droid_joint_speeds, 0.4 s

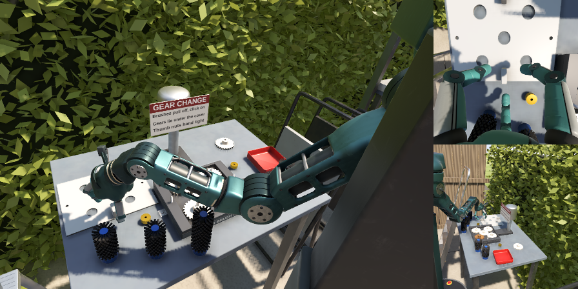R joints -102 33 76 -5 -56 164, 8 593 58, 22 28 -93, 39 -90 -17, 69, tips 0 -39 152, 33 19 153, -45 26 153. Torso joints 662. Base. Camera -390 206 624, 79 22 -57, 33 -94 10

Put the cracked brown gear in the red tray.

[0.28, -0.40, 0.99, 0.36, -0.75, -0.21, 0.57, 0.000, 0.000, 0.000, 0.000, 0.000, 0.000, 0.016, -0.009, 0.000, 0.000, 0.000, 0.000, 0.000]
